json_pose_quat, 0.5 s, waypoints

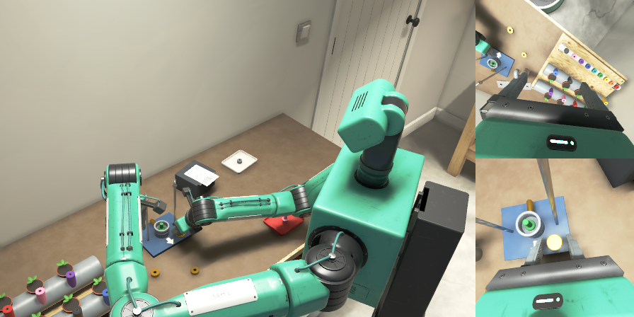R 631 -119 46, 53 -23 -82, -40 -92 1, 47. L 585 242 350, 0 0 -100, 0 100 0, 110. Base. Camera 14 989 1346, 28 -74 -61, -91 -41 7
{"right": {"position": [0.631, -0.119, 0.046], "rotation": [0.064, 0.933, -0.194, 0.295], "gripper": 0.047}, "left": {"position": [0.585, 0.242, 0.350], "rotation": [0.001, 0.000, -1.000, 0.000], "gripper": 0.110}, "base": [0.000, 0.000, 0.000]}

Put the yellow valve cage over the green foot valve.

{"right": {"position": [0.632, -0.121, 0.044], "rotation": [0.063, 0.934, -0.190, 0.295], "gripper": 0.028}, "left": {"position": [0.585, 0.242, 0.351]}, "base": [0.000, 0.000, 0.001]}
